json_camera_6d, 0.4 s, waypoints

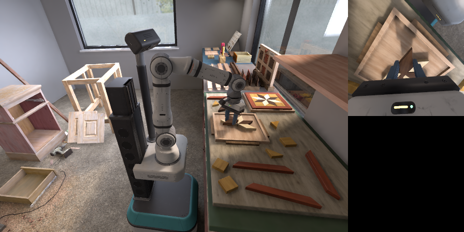R 315 27 931, 5 84 54, -61 -40 69, 37. Base. Camera 630, -5 -84 -54
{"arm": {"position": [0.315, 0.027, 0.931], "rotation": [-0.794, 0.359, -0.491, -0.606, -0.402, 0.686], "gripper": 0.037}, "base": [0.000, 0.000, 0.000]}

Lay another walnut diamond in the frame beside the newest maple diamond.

{"arm": {"position": [0.314, 0.029, 0.933], "rotation": [-0.794, 0.357, -0.492, -0.606, -0.402, 0.686], "gripper": 0.000}, "base": [0.000, 0.000, 0.000]}
